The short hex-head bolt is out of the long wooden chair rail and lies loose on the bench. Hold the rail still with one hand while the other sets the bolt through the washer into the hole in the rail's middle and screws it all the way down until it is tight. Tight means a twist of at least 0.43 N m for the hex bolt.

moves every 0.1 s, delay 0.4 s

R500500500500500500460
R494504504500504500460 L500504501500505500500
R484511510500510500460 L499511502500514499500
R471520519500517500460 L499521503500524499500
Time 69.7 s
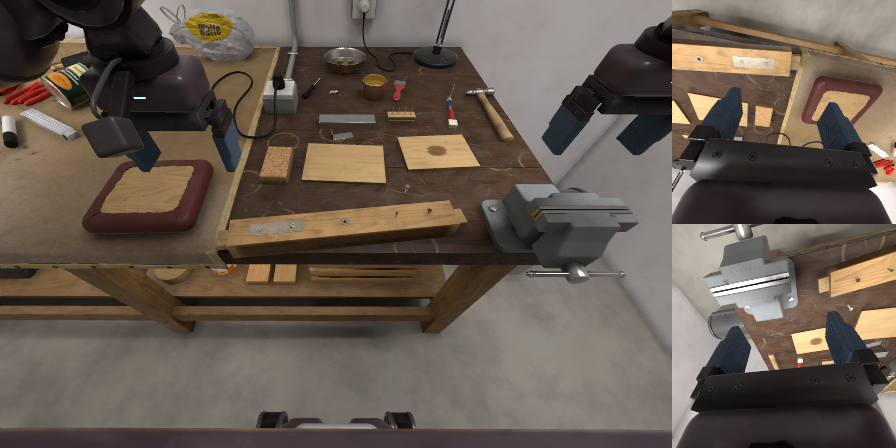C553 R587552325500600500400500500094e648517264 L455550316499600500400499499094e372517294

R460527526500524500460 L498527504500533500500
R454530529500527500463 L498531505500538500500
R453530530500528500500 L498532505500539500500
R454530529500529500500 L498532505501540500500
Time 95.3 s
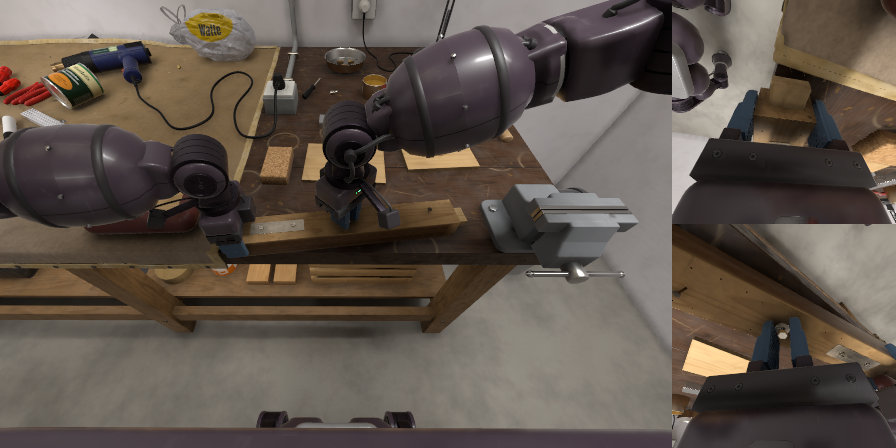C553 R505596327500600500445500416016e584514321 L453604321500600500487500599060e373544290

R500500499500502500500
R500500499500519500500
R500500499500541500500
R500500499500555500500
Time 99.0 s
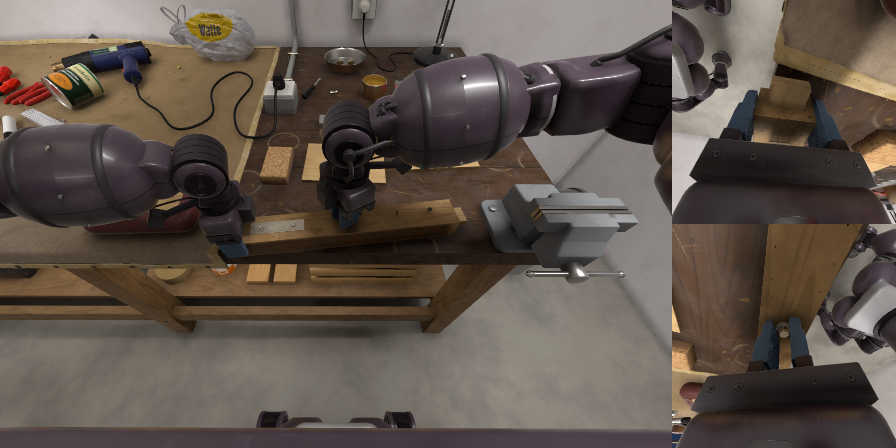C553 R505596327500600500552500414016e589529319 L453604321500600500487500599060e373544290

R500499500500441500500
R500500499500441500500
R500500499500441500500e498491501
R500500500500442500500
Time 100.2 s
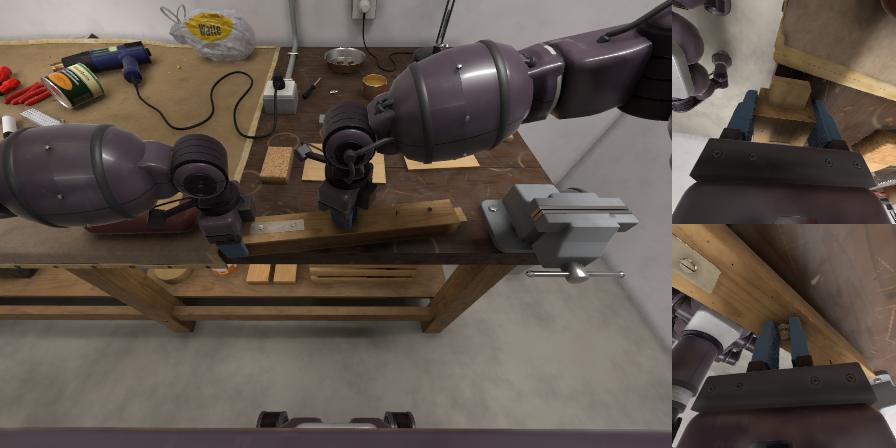C553 R505597327500600501541499591016e587521320 L453604321500600500487500599060e373544290

R500499499500441500500
R500500500500442500500
R500500500500442500500e497494501
R500500500500441500500
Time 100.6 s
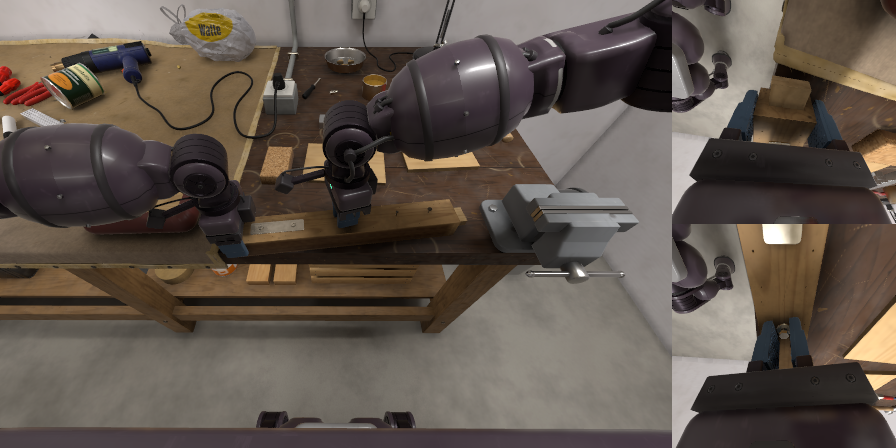C553 R505597327500600500461500592016e586519320 L453603321500600500487500599060e373544290

R500499500500441500500
R500500500500441500500
R500500500500441500500e497494500
R500500499500441500500
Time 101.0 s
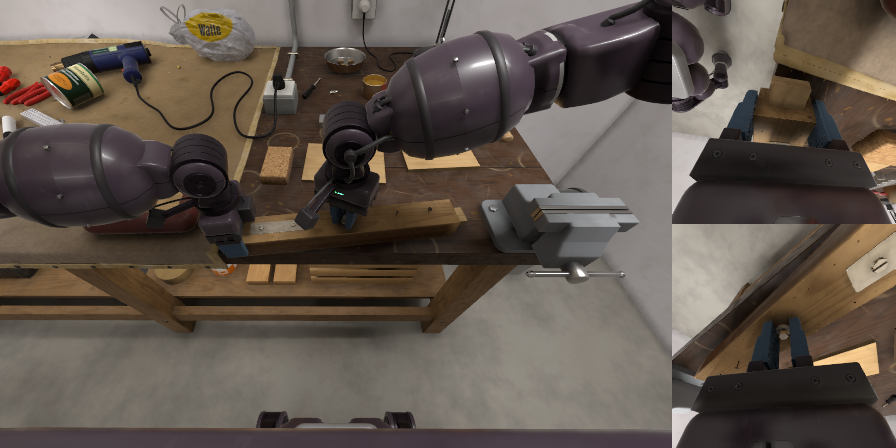C553 R505596327500600500406500533016e585517320 L453603321500600500487500599060e373544290

R500499500500443500483
R501500500500460499500
hold
R500500499500496500500
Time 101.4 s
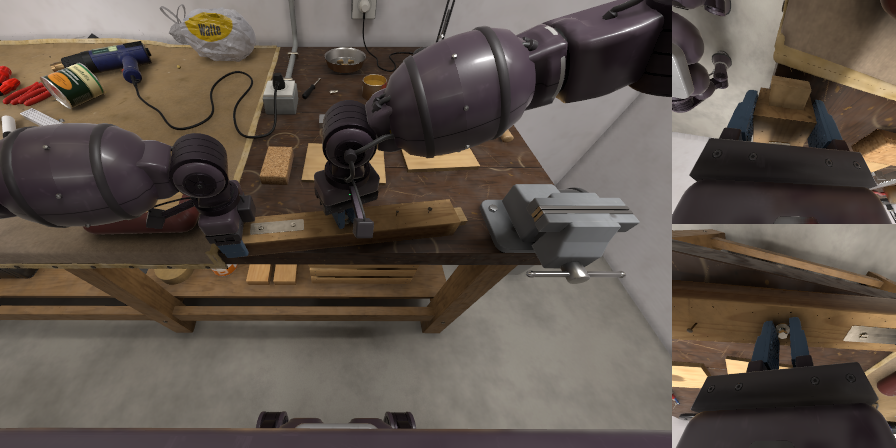C553 R505596327500600500412500452016e585515320 L453603321500600500487500599060e373544290

R499500499500501500500
R499500499500519500500
R499500499500541500500e500501500
R499500499500555501500
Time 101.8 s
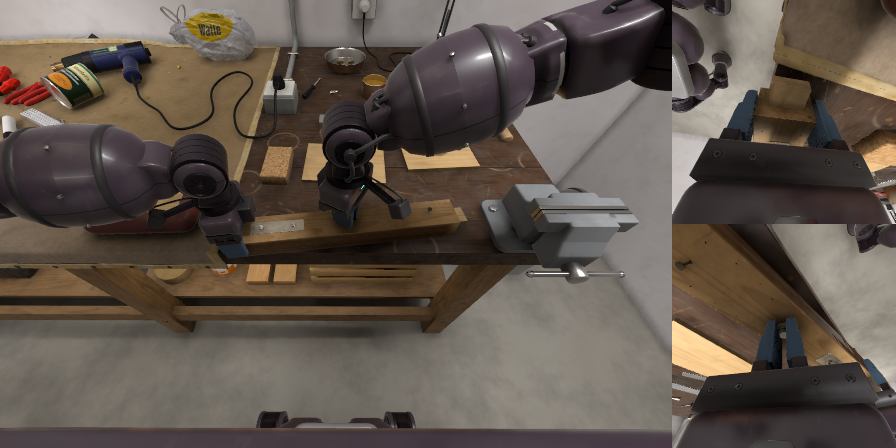C553 R505596327501600500452501413009e584514321 L453604321500600500487500599060e373544290

R499500499500559501500
R500500499500560500500
R499500499500560500500e501503500
R499500499500560500500
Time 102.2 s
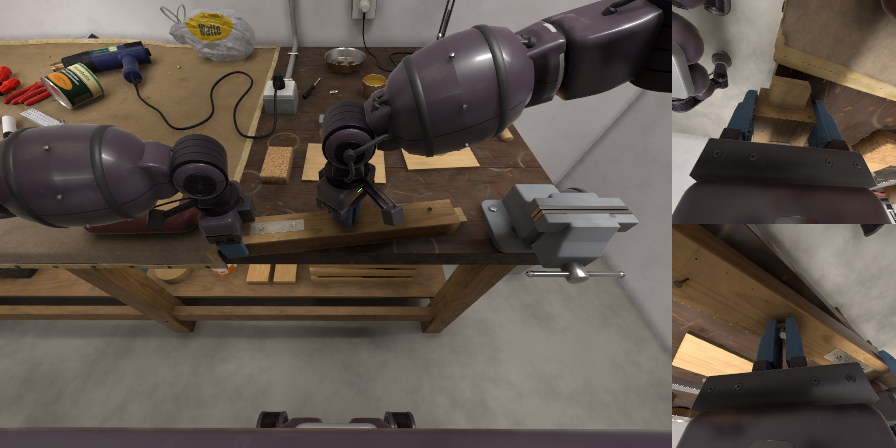C553 R505596327501600500424501435008e584515320 L453604321500600500487500599060e373544290

R499500499500559500500
R499500499500559500500
R499500499500559501500e502503500
R499500499501559501500
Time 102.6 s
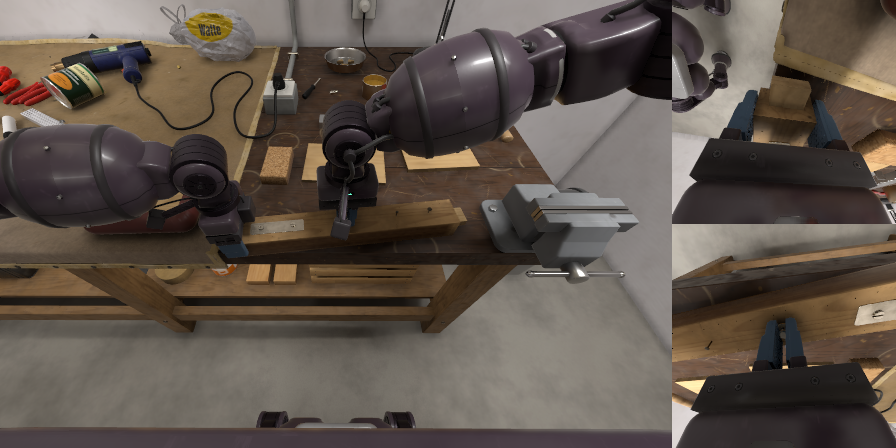C553 R505596327501600500400501502008e585516320 L453604321500600500487500599060e373544290

R499500499500559500500
R499500499500560500500
R499500499500560500500
R499500499500559500500e501504499
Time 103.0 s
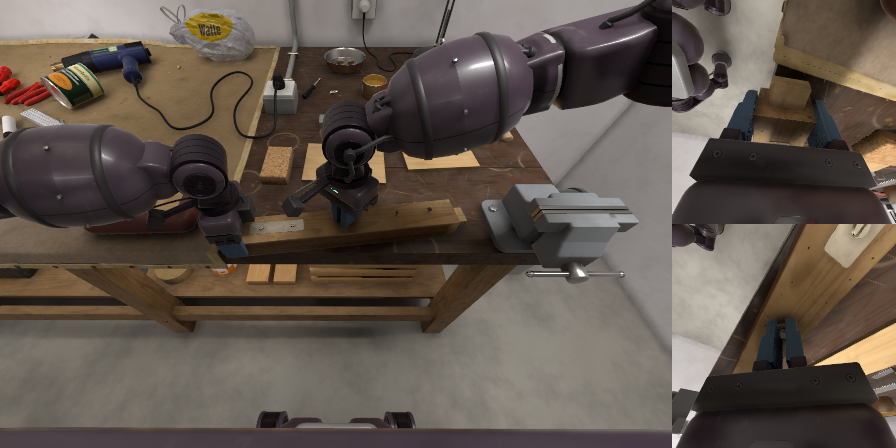C553 R505596327500600500434500575008e586518320 L453604321500600500487500599060e373544290

R499500500500559500500
R499500500501559500500
R499500499501560500500
R499500500500560500500
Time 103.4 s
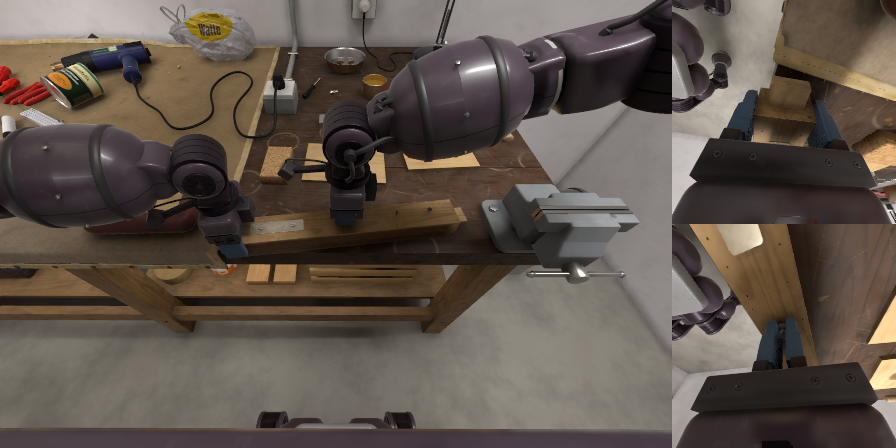C553 R505596327500600500522500598008e587521320 L453603321500600500487500599060e373544290

R500500500500559500500e502506500
R500500500500559500500
R500500500500559500500
R500500500500559500500
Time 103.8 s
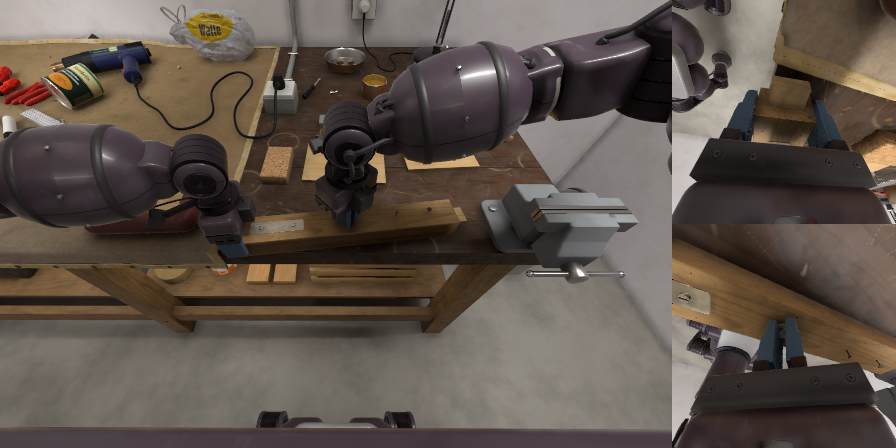C553 R505597327500600500587499549008e588524320 L453604321500600500487500599060e373544290

R500500500501559500500e501505499
R500500500500558500510
R500500500500544500508
R500500500500522500500
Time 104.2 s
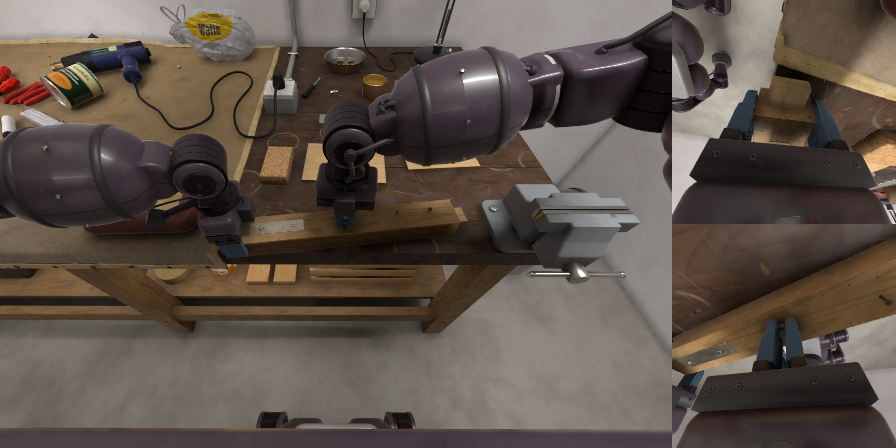C553 R505596327500600500595500469008e589527319 L453603321500600500487500599060e373544290

hold
hold
hold
hold
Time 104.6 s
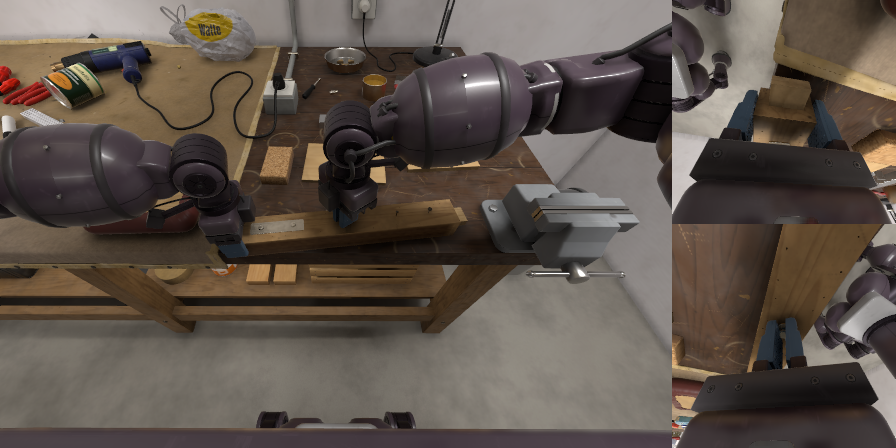C553 R505596327500600500556500417008e589528319 L453603321500600500487500599060e373544290

R500500499
hold
hold
R500500500500497500500
R500500500500477500500
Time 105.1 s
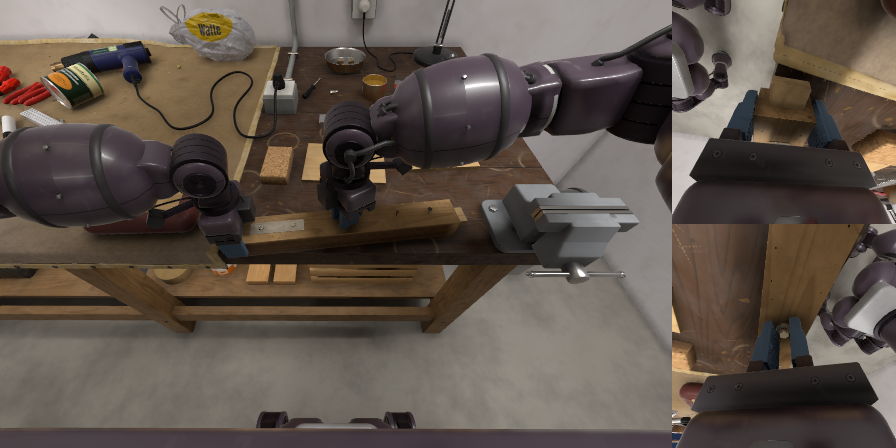C553 R505596327500600500552500414016e589528319 L453603321500600500487500599060e373544290

R500500500500456500500
R500500500500444500500e497490501
R500500500500442500500
R500499500500441500500
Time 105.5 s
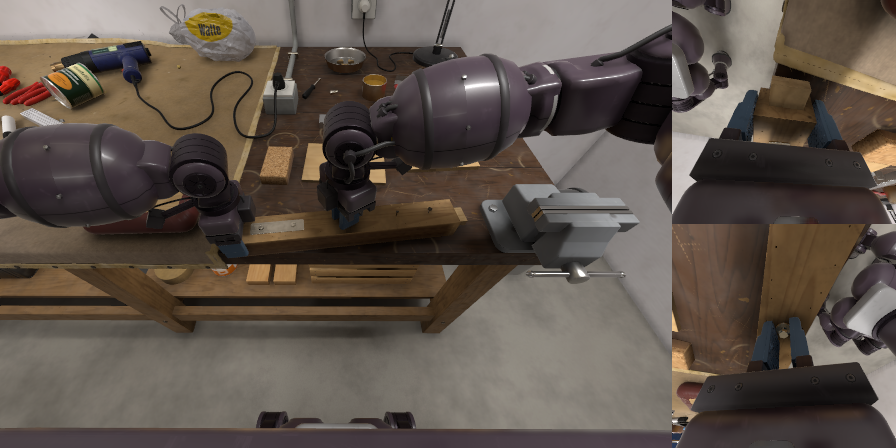C553 R505596327500600500555500417016e589528319 L453603321500600500487500599060e373544290

R500500499500441500500
R500500500500441500500e497492502
R500500500500441500500
R500499500500441500500
